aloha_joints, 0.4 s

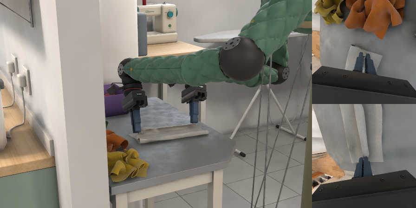R joints -12 5 -22 119 25 -83 16, 487 22 32, 17 53 -83, 18 -85 -50, 2. L joints 53 20 -86 87 42 -107 78, 704 50 32, 4 51 -86, 18 -85 -49, 8. Torso joints 891. Base. Camera 1019 1442 560, -25 -92 -30, -96 27 -2
[0.917, 0.342, -1.497, 1.513, 0.726, -1.874, 1.360, 0.07, -0.211, 0.080, -0.380, 2.078, 0.432, -1.454, 0.287, 0.02, 0.891, 0.000, 0.000, 0.000]

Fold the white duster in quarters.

[0.916, 0.340, -1.496, 1.510, 0.727, -1.875, 1.359, 0.21, -0.211, 0.081, -0.380, 2.078, 0.432, -1.455, 0.287, 0.15, 0.891, 0.000, 0.000, 0.000]
